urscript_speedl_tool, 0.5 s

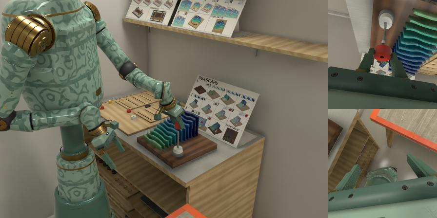R -183 673 1011, 49 87 -8, -16 0 -99, 110. L 70 634 1225, 36 89 27, -61 1 79, 39. Base. Camera 1707, 0 41 91, 100 -1 0

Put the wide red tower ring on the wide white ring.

speedl(in_tool([0.000, 0.000, 0.000, 0.00, 0.00, 0.00]), a=5) # right
rq_move(0) # right
speedl(in_tool([0.015, -0.004, 0.015, 0.00, 0.00, 0.00]), a=5) # left
rq_move(188) # left
set_base([0.000, 0.000, 0.000])
